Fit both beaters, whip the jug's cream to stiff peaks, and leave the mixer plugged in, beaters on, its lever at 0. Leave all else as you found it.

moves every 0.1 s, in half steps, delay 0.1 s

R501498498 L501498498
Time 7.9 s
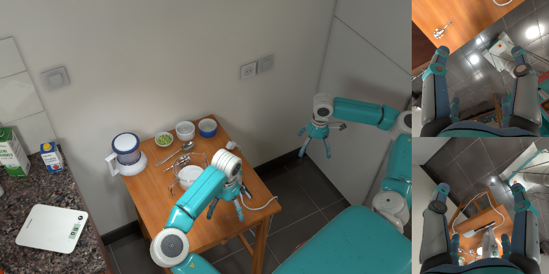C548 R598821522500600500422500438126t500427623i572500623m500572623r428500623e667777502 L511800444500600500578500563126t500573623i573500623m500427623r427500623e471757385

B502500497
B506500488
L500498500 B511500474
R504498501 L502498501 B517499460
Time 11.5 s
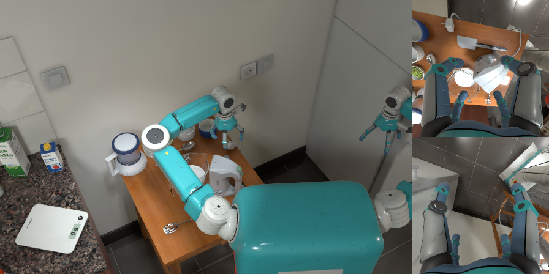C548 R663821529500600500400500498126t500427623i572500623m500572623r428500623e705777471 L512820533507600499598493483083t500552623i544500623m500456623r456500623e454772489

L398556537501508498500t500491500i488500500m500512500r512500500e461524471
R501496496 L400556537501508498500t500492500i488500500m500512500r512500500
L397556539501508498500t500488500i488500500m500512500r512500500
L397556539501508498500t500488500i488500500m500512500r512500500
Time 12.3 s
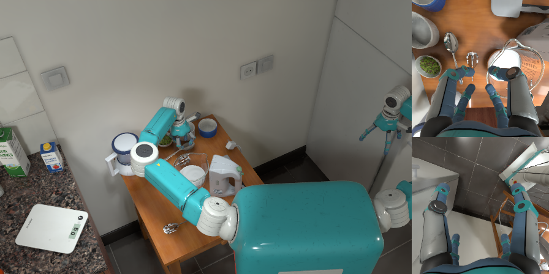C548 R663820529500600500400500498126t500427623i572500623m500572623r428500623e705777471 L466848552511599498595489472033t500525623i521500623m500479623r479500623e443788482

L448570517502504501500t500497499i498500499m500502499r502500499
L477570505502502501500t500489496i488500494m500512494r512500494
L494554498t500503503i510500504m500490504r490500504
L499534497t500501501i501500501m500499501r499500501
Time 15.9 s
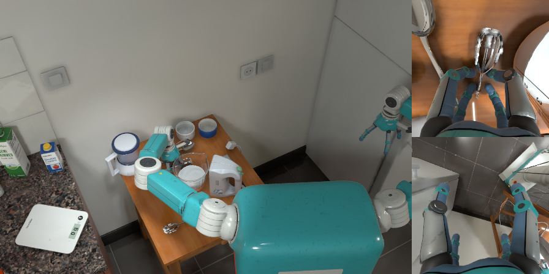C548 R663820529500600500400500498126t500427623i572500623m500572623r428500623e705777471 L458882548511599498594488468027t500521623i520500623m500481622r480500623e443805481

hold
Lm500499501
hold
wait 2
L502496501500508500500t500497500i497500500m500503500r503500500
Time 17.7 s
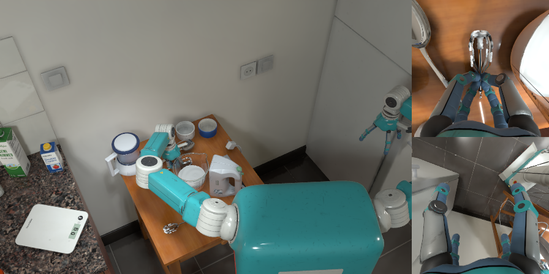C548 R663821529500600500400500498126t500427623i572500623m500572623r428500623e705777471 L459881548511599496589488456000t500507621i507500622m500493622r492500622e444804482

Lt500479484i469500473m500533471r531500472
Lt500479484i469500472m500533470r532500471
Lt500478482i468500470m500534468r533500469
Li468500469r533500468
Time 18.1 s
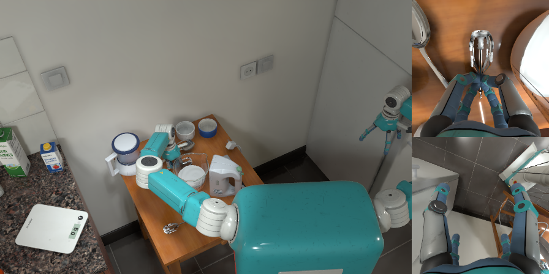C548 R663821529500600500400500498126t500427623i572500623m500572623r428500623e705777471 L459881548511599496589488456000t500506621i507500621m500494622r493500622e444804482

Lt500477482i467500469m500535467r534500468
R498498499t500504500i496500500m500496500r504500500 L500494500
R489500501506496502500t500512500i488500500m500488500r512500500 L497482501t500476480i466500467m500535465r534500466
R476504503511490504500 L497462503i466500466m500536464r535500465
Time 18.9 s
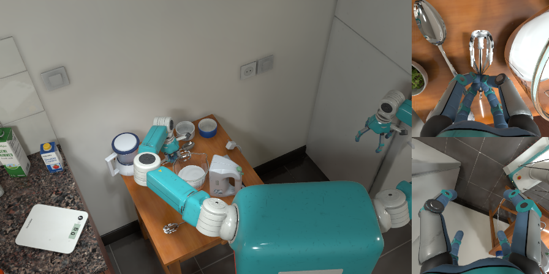C548 R653823531494599515401497484099t500443623i556500623m500556623r444500623e705780472 L458866550511599496589488456000t500506621i507500621m500494622r493500622e443796482

R402530519542462513500t500501501i494500500m500494500r506500500 L495390509499492497500
R398532522544462514500t500509501i476500498m500476498r524500498 L498398506498482493500
R396534523544460514500t500502500i498500500m500498500r502500500 L501428503497466489500
R393538525544460514500t500504499i496500500m500496500r504500500e479552533 L506462500497452482500
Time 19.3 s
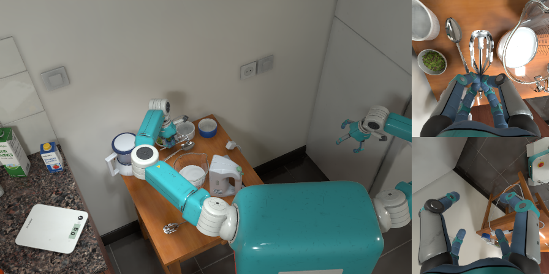C548 R634829536480590539409498459088t500447624i548500623m500548623r452500623e704785475 L457846552513599496592486462000t500506621i507500621m500494622r493500622e443789482

R392540522546460515500t500498499i510500500m500510500r490500500 L509482497498444480500
R391542518546460515500 L509484497496442480500
R396540505544462514500i506500500m500506500r494500500 L510484495496442480500
R400536491544462512500 L509484497498442480500
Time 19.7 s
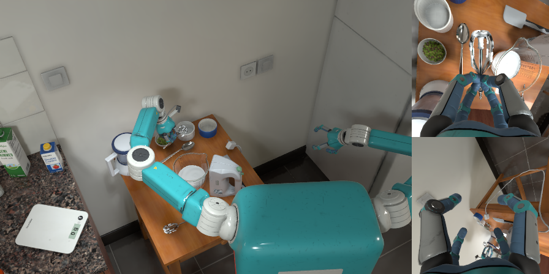C548 R607839542454568557428509431087t500449623i550500623m500550623r450500623e697804484 L459840552529596503595471506000t500506621i507500621m500494622r493500622e439787477

R402530473546462513500 L508486494498444480500
R405526461546462515500 L508488494496444480500
R406524459546462515500 L510488495496442480500e479488468
R405524461546460513500 L510490495495442482500
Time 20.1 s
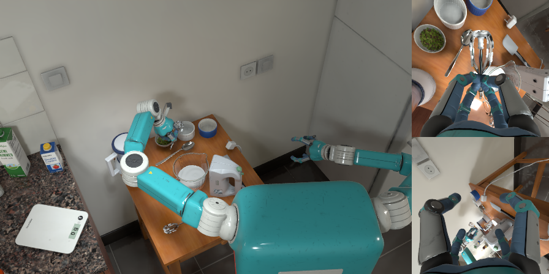C548 R585846536431543559448528419089t500448623i551500623m500551623r448500623e689824484 L462838552539591515579458545000t500506621i507500621m500494622r493500622e434786470

R403524467544460512500 L510488495496442480500
R405524476544462512500 L510490495496442480500
R407526483544462512500 L510490495496442480500
R411524489540464513500 L512492495498442480500
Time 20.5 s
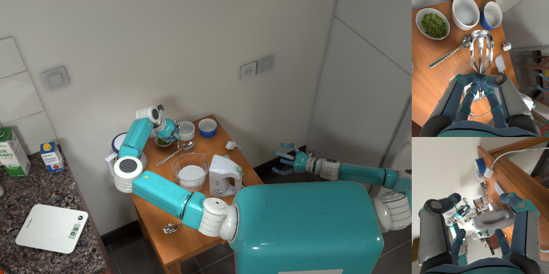C548 R566851530414520547467549419089t500448623i552500623m500551623r448500623e680836483 L464836551542586528551452571000t500506621i507500621m500494622r493500622e431784464

R423520492534470511500 L512492495498442480500
R437514493529476509500 L510492495496444480500
R457508497519482506500 L510492495496442480500
R473504498512488502500 L512494495496442480500
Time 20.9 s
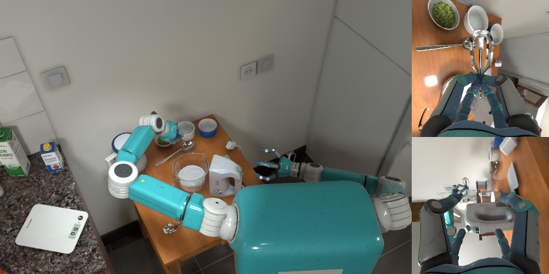C548 R549855528404503529480567428089t500448623i552500623m500551623r448500623e665846484 L466835551539581544509449586000t500506621i507500621m500494622r493500622e428781457

R488500498 L514494496496444480500
R496498499502500501500 L512496495497446482500
L509496497497454484500
L507496498498464487500
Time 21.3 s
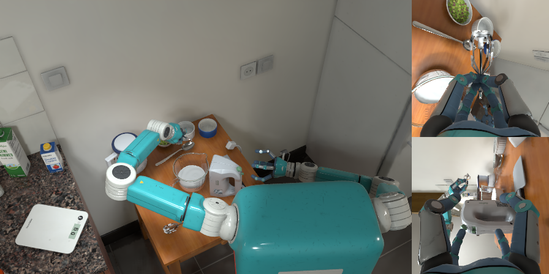C548 R545856528403500524483571431089t500448623i552500623m500551623r448500623e661846485 L468834551529578556466453582000t500506621i507500621m500494622r493500622e427779454

L505496497499474491500
L503498497498482493500
hold
hold
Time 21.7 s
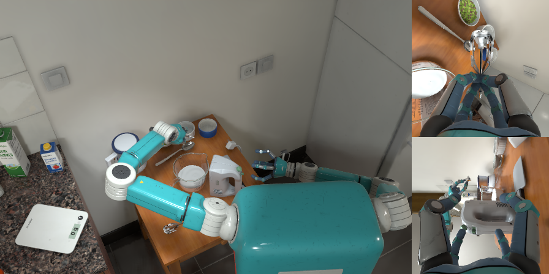C548 R545856528403500524483571431089t500448623i552500623m500551623r448500623e661847485 L469834550522576561446458573000t500506621i507500621m500494622r493500622e427778454

hold
L501496498
hold
R501494498
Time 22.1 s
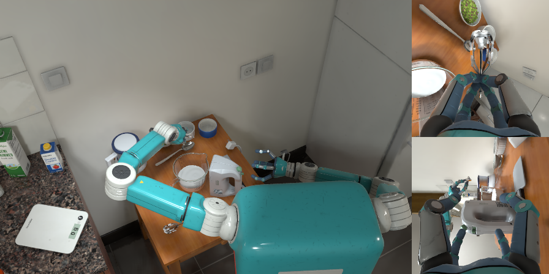C548 R545856528403500524483571431089t500448623i552500623m500551623r448500623e661847485 L469834550522577560445458573000t500506621i507500621m500494622r493500622e427778454

hold
hold
R501498498
hold
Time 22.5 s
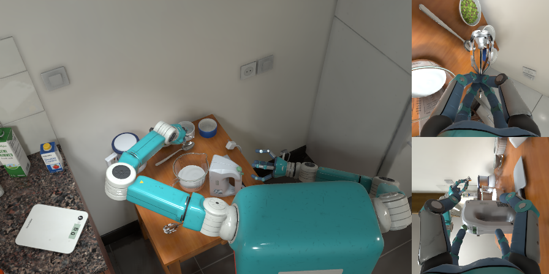C548 R545856528403500524483571431089t500448623i552500623m500551623r448500623e661846485 L469834550522577560446458573000t500506621i507500621m500494622r493500622e427778454

B499500500
B490500500
B476500500
B463500500
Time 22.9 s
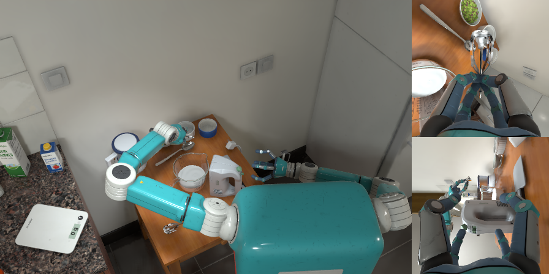C548 R545856527403500524483570431089t500448623i552500623m500551623r448500623e662846483 L469835550522577560446459573000t500506621i507500621m500494622r493500622e427778452

B458500500
B462500500
B473500500
hold
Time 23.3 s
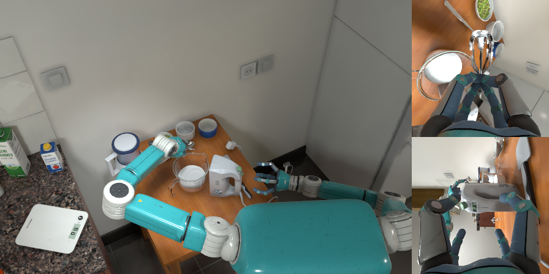C548 R546855509403500524483571432089t500448623i552500623m500551623r448500623e662846467 L470833532522576561446458573000t500506621i507500621m500494622r493500622e427778436

hold
hold
hold
hold
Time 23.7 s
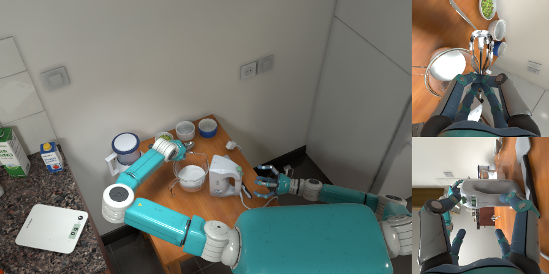C548 R546856507403500525483570431089t500448623i552500623m500551623r448500623e662846464 L470834530522577560446459573000t500506621i507500621m500494622r493500622e428778433

hold
hold
hold
hold
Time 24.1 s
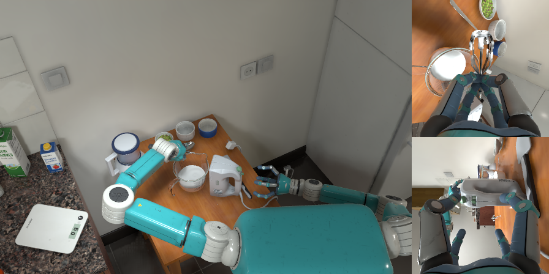C548 R546856507403500524483571431089t500448623i552500623m500551623r448500623e662846464 L470834529522577560446458573000t500506621i507500621m500494622r493500622e428778433

R487498502 L501502496506500500500
R472500508 L504508495513500498500
R458502512 L503516490521500494500
R451502516 L506520489528500492500
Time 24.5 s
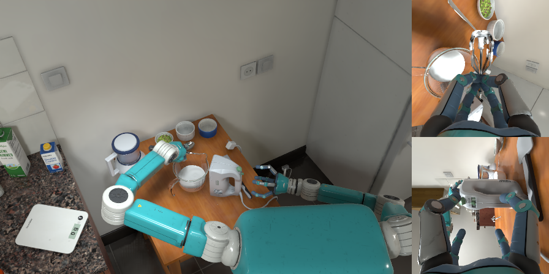C548 R543856508403500524483571431089t500448623i552500623m500551623r448500623e659847465 L470835529523574564445455571000t500506621i507500621m500494622r493500622e427778431

R449502515 L508522488532500493500
R451502514 L510522488532500493500
R461500511 L510520488527502494500
R472498508 L511518491525502493500e488566477
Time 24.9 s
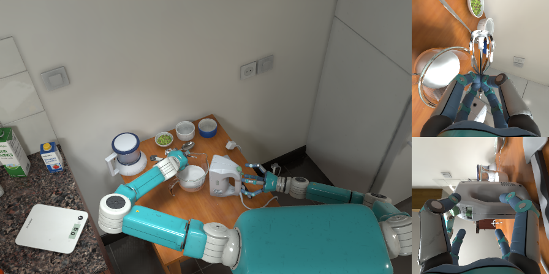C548 R531857512403500524483571431089t500448623i552500623m500551623r448500623e646847467 L472841527527555579442443559000t500506621i507500621m500494622r493500622e424786425

R482500505e487498502 L511516491523502495500e490582472
R491498503e487500500 L505514491518500495500e493580470
R496496501e494500498 L499506496513498498500e498566472
Re499500497 L499502497509498499500
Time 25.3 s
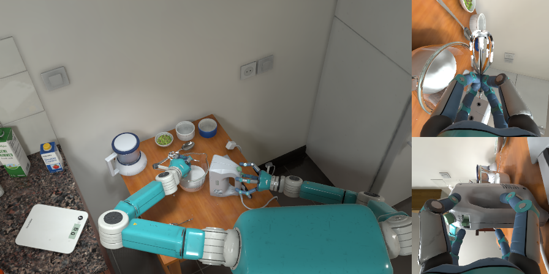C548 R528857513403500524483571431089t500448623i552500623m500551623r448500623e643847468 L474844526529542586440438551000t500506621i506500621m500494622r493500622e423798421

L499500497
hold
hold
R507498498t500507500i495500500m500495500r505500500 L508498501e503516503
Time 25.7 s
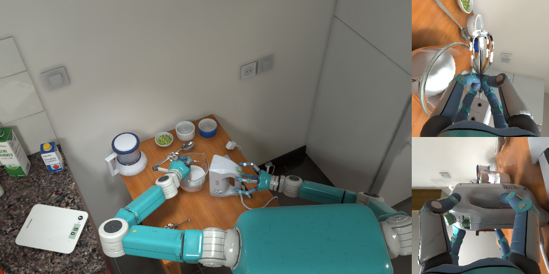C548 R527857513403500524483571431089t500448623i552500623m500551623r448500623e643847468 L474844526529539588440436548000t500506621i506500621m500494622r493500622e423804418

R511498499502502501500 L515500505e504520508
Ri495500500m500495500r505500500 L519502506e505522510
R503498499t500503500i495500500m500495500r505500500 L520502504e506526508
Rt500504500i495500500m500495500r505500500 L520502504e506526508
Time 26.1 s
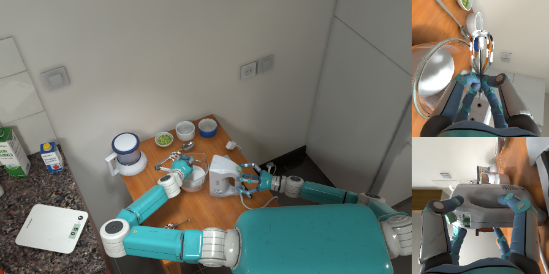C548 R529857513403499525482571432078t500455623i547500623m500547623r453500623e644847467 L477845527529539588440436548000t500506621i506500621m500494622r493500622e424808420

Rt500504500i495500500m500495500r505500500 L520502504e507524511
Rt500504500i495500500m500495500r505500500 L517500505e508524509
Rt500505500i495500500m500495500r499500500 L516502503e506522506
Rt500505500i495500500m500495500r499500500 Le505516504
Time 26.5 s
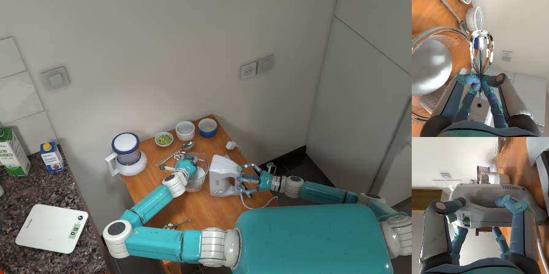C548 R529858513403499525482571432070t500459623i542500623m500542623r456500623e644847467 L480846528529539588440437548000t500506621i506500621m500494622r493500622e425812422

Rt500505500i495500500m500495500 L504498499e503512499
Rt500505500i495500500m500495500 Le503508499
Rt500499500i495500500m500495500
Ri495500500m500499500
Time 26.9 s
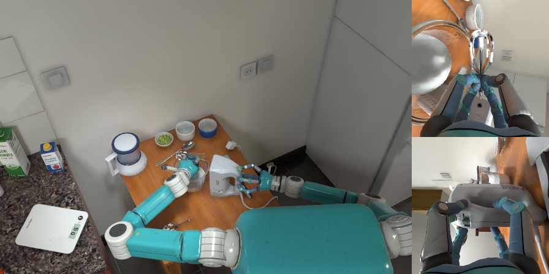C548 R529858513403499525482571432060t500464623i536500623m500537623r455500623e644847467 L482846528529539588440436548000t500506621i506500621m500494622r493500622e426815422

Ri495500500
Ri495500500m500501500
Ri495500500 Li466501467m500536463r535501466
Ri495500500
Rt500507499i491500497m500490498r510500499
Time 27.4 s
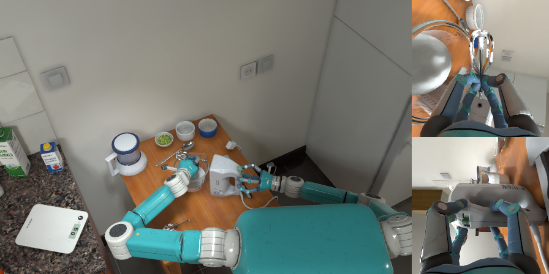C548 R529858513403499525482571432062t500461623i530500623m500537623r455500623e644847467 L482846528529539588440436548000t500506621i506500621m500494622r493500622e426815422

Rt500520494i474500488m500471490r530500493
Rt500531487i461500475m500458477r545500481
Rt500533484i458500470m500456473r547500477
Rt500532485i459500471 L503498499e503510499
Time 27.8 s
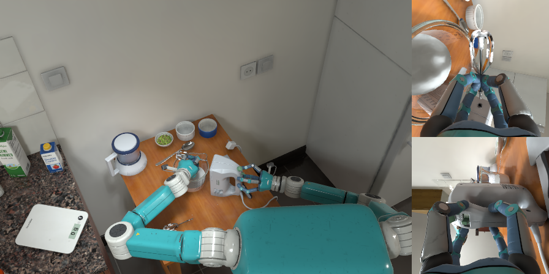C548 R529858513403499525482571432055t500465622i528500622m500533623r459500623e644848467 L482846528529539588440436548000t500506621i506500621m500494622r493500622e426815422

L508498496502502501500e506522495
Ri459500472 L512498495
L512498495503500499500
L510498495504500499500e509530492
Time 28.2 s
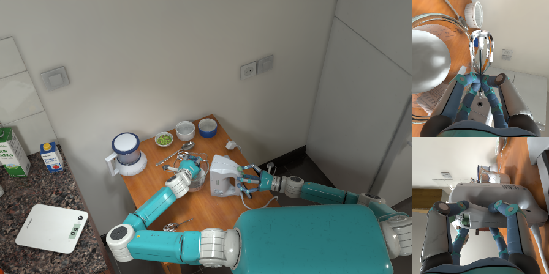C548 R529858513403499525482571432054t500465622i527500622m500533622r459500623e644848467 L484846527529538588440436548000t500506621i506500621m500494622r493500622e427819421

L510500495504500499500e511534491
L509500497e510530495
L511498497503500499500
L512500495503500499500
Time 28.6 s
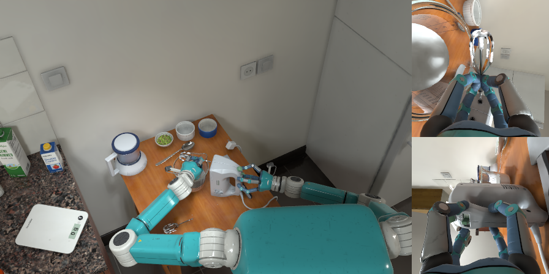C548 R529858513403499525482571432054t500465622i527500622m500533622r459500623e644848467 L486846527530535589439435546000t500506621i506500621m500494622r493500622e429825420

L510498495e510524495
L509498497e512526495
L509498497e511522497
L512498495e509520499
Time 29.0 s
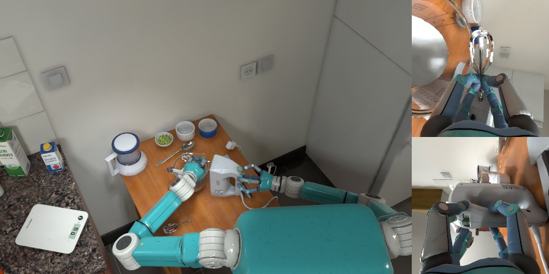C548 R529858513403499525482571432054t500465622i527500622m500533622r459500623e644848467 L488846526530535589439435546000t500506621i506500621m500494622r493500622e430829419

L512498495t500477481i467501469m500535465r534501468e511520499
R498498499499500497500 L511498497e511520499
L509498497e511520497
L509498497t500478482i469501471m500534467r533501470e511520497
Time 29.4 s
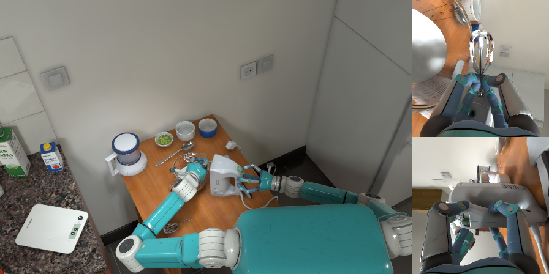C548 R529858513403499525482571432054t500465622i527500622m500533622r459500623e644848467 L490846526530535589439435546000t500506621i506500621m500494622r493500622e433833419

L509498497e511518499
Lt500479483i470501473m500533468r532501471
R500498500500500500500 L498498499i470501473m500533469r531501472
L498498499
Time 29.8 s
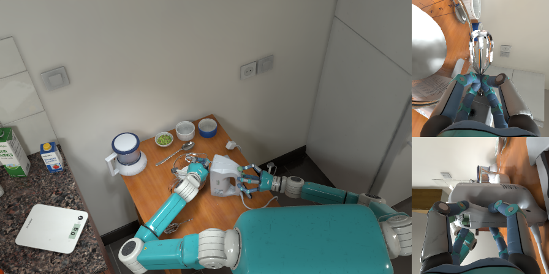C548 R529858513403499525481571433054t500465622i527500622m500533622r459500623e644848467 L491846525530535589439435546000t500506621i507500621m500494622r493500622e434836418

Lt500478482i469501472m500534467r532501470
Li468501471r533501469
Lt500477481i468501470m500535465r534501468
Rt500531486m501457474r546500476 Li467501469m500536464r534501467
Lt500476480i467501468m500536463r535501466
R498498499 L502496501491500503500
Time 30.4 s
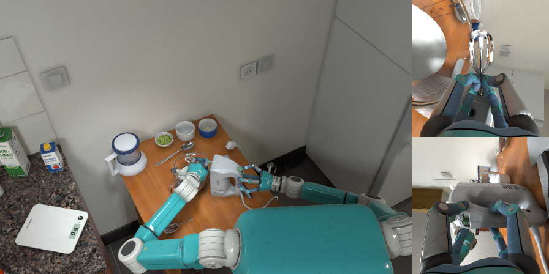C548 R529858513403499525482571432054t500465622i527500622m500533622r459500623e644848467 L491846525530535589439435546000t500506621i507500621m500494622r493500622e434836418

L506494500479500506500
R496498501 L509492499473500506500
Ri459500473m501457474 L511492497473500506500t500475479i466501467m500536462r535501465
R494498500m501457474 L513492498473500506500t500475478i465501465m500537460r536501463e496460545
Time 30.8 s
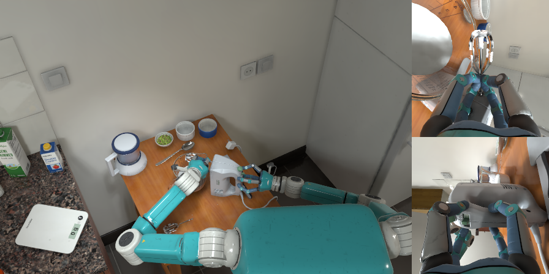C548 R529858513403499525481571433054t500465622i527500622m500533622r459500623e644848467 L491846525527549583441440555000t500506621i507500621m500494622r493500622e432830424

Rm501457474 L518492497473502506500e500462546
Rm501457474 L520494496473502506500e504468545
R491498501m501457474 L523494495472502504500e510476547
R489498501m502457474 L523494495472502504500
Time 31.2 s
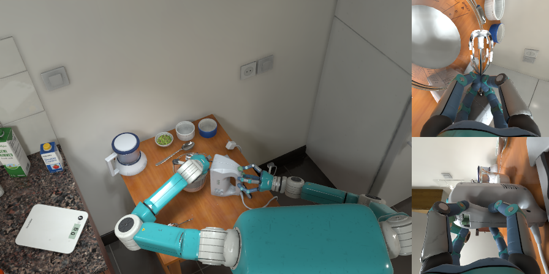C548 R529858513403498525481571433054t500465622i527500622m500533622r459500623e644848466 L492846526522568570444450566000t500506621i507500621m500494622r493500622e432821435

Rm502457474 L525494493472504504500i465500464m500537462
R487496500m502457474 L525494495472504504500
R487496502m502457474 L525494495472504504500
L527494494472504504500
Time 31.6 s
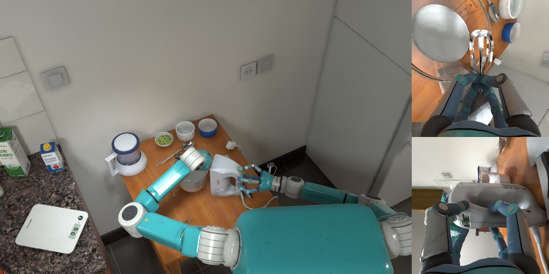C548 R529858513403498525481571433054t500465622i527500622m500533622r459500623e644848466 L493846526519580557446460574000t500506621i507500621m500494622r493500622e434818442

R485496501 L529494495474504502500
L528496492484504499500
R485496501 L524498491
R487496500 L517498493
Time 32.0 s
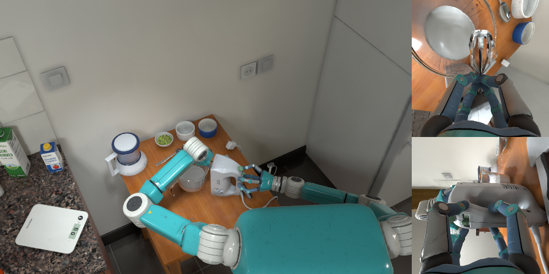C548 R530858513403498525481571433054t500465622i527500622m500533622r459500623e644848466 L494845526515588545447469579000t500506621i507500621m500494622r493500622e438815449

R489496501 L512498495t500477482i468500470m500534468r533500469
R492496499 L505498497t500481486i472500476m500530474r529500475
R494496498 L501496498t500484489i475500481m500526479r525500480
R496498499 L499496497t500488492i481500486m500521485r520500485
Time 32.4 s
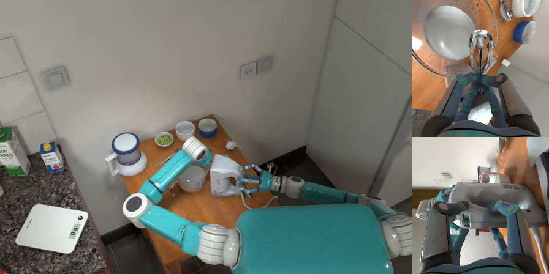C548 R529858513403498525481571433054t500465622i527500622m500533622r459500623e644848466 L493846526517588544447470580000t500506621i507500621m500494622r493500622e438815449

R499498497 L496496499t500489493i483500488m500519487r518500487
L496496499500502500500
Ri459500472r546500477 Lt500492496i487500492m500515491r514500491
Lt500494497i490500494m500512493r511500493
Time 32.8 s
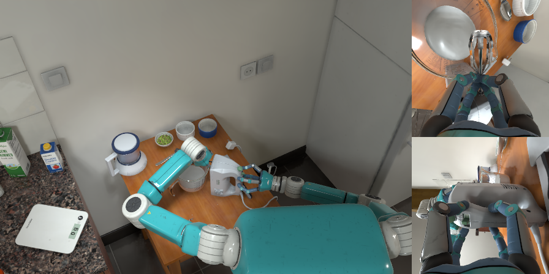C548 R529858513403499525481571433054t500465622i527500622m500533622r459500623e644848466 L493846526518588544448471580000t500506621i507500621m500494622r493500622e437814449

Lt500498499i495500497m500507496r506500496
Lt500498499i496500498m500505497r505500497
Lt500499499i498500499m500502499r502500499
Lt500501500i501500500m500499500r499500500
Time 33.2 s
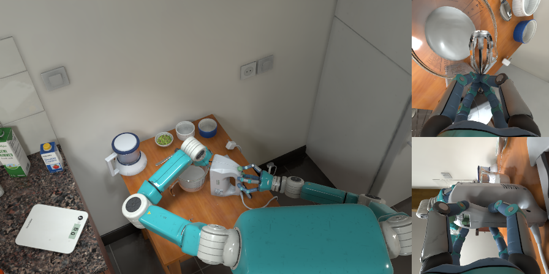C548 R529858513403499525481571433054t500465622i527500622m500533622r459500623e644848466 L493845526518588544448471580001t500507622i507500622m500493622r492500622e437814449

Lt500502500i502500500m500498500r498500500
Lt500503500i503500500m500497500r497500500
Lt500504500i504500500m500496500r496500500
Lt500512501i512500500m500488500r490500500
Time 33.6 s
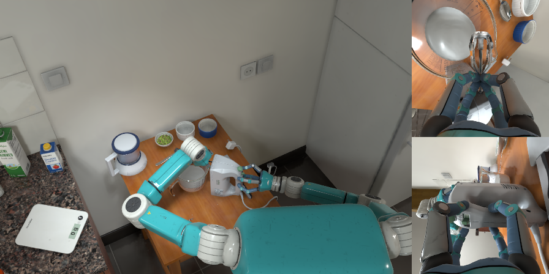C548 R529858513403499525481571433054t500465622i527500622m500533622r459500623e644848466 L493845526518588544448471580005t500509621i509500622m500491622r490500622e437814448

Li510500501r491500501
Lt500508501i508500501
Li504500501m500493501r496500501
Lm500493502
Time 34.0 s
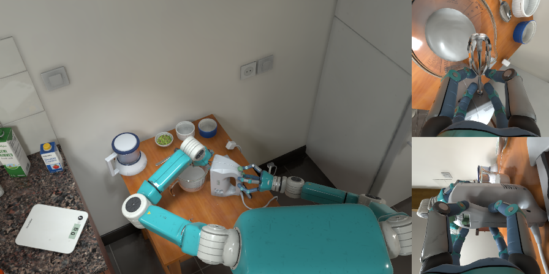C548 R529858513403498525481572433054t500465622i527500622m500533622r459500623e644848466 L492845526518588544448471580024t500520623i519500623m500483622r481500623e437814448

hold
L503494497m500494502
L499484491m500494501
L492472487
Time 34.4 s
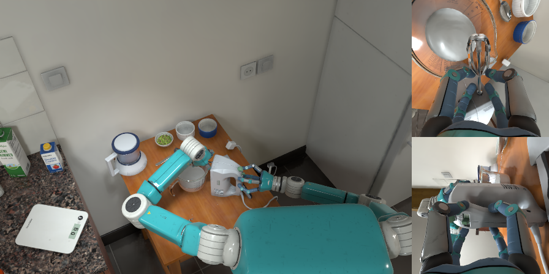C548 R530858513403498525482571433054t500465622i527500622m500533622r459500623e644848466 L492844525518588543448471581029t500521623i520500623m500478624r480500623e437814448

L483460480m500498500
L477452474500498500500m500502500
L468460454496494501500m500503499
L460476435491490501500
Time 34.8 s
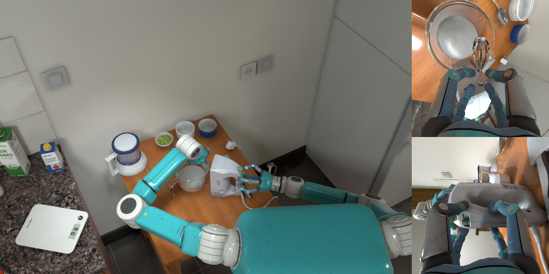C548 R529858513403498525482571433054t500465622i527500622m500533622r459500623e644848466 L487836519517589543447472580030t500521623i520500623m500477624r480500623e432808443

L451502423487480502500
L445526422480468504500m500501500
L443544427473458504500
L448550433469452505500
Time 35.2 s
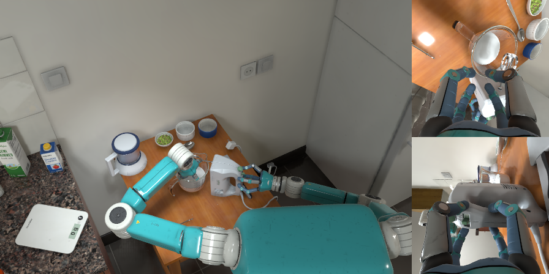C548 R529858513403498525481571433054t500465622i527500622m500533622r459500623e644848466 L475841503506594533431481569029t500521623i520500623m500479623r480500623e426803431

L458554428467450506500
L469552421467452506500
L477548415469454505500
L485546415473458506500
